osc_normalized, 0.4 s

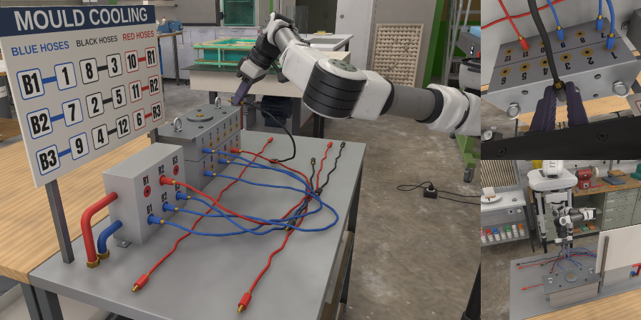R 832 -84 238, 51 1 -86, 0 100 1, 14. Base. Camera 424 891 489, 35 -85 -38, -93 -38 -2

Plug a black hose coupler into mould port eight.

[0.034, 0.311, -0.488, 0.011, 0.028, -0.002, 1.00, 0.000, 0.000, 0.000]
